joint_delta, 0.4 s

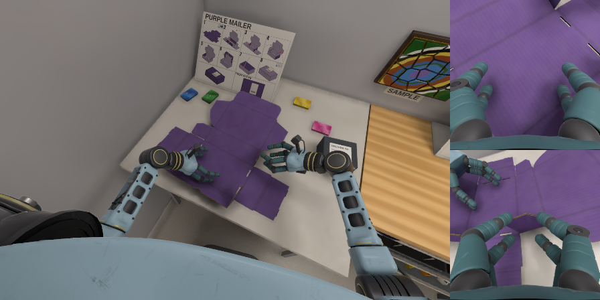R joints 8 14 -15 84 70 -64 26, 487 -57 907, 26 81 -52, 91 -39 -15, 31, tips 19 -24 132, 19 23 132, -19 23 132, -19 -23 131. L joints -13 12 -1 99 51 -60 27, 431 157 848, 42 -57 -70, -81 -59 0, 100, tips 19 58 131, 19 -58 131, -19 -58 131, -19 58 131. Torso joints 829. Base. Head 13 59. Camera 114 14 1514, 50 12 -85, 23 -97 0

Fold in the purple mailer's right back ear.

R531475516460508481629523t500489500i500513500m500513500r500487500 L501497495479501512481500i500500501m500509502r500497501 T499 B500500500
